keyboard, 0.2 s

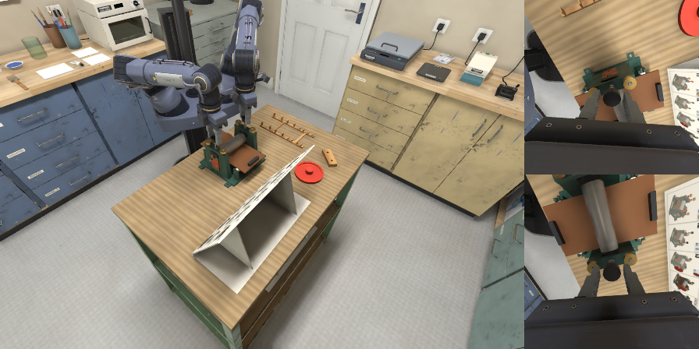R -149 594 710, 0 100 -1, 66 -1 -75, 40. L -46 593 837, -1 100 -1, 45 0 -90, 39. Base. Camera 777, 3 74 67, 100 -4 0

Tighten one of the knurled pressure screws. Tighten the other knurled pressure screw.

R> q9 x20 L> q9 x20
